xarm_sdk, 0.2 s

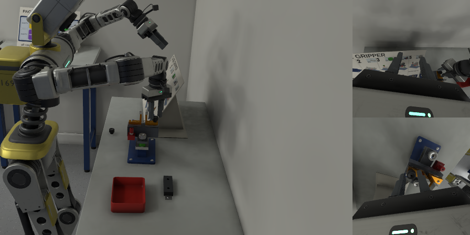R 440 55 168, 0 0 -100, -83 -56 0, 31. L 462 297 390, 75 -19 -64, -24 -97 0, 45. Base. Camera 391 -1369 821, 8 90 -42, 100 -5 8
right.set_servo_cartesian([439.7, 55.2, 168.4, -179.8, -0.1, -56.0])
right.set_gripper_position(236)
left.set_servo_cartesian([461.7, 297.0, 389.7, -179.9, -50.2, -14.1])
left.set_gripper_position(351)
base.move(0.0, 0.0, 0.0)

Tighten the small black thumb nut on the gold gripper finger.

right.set_servo_cartesian([439.3, 55.2, 170.0, -179.8, -0.1, -28.5])
right.set_gripper_position(238)
left.set_servo_cartesian([461.8, 296.7, 389.9, -179.8, -50.2, -14.1])
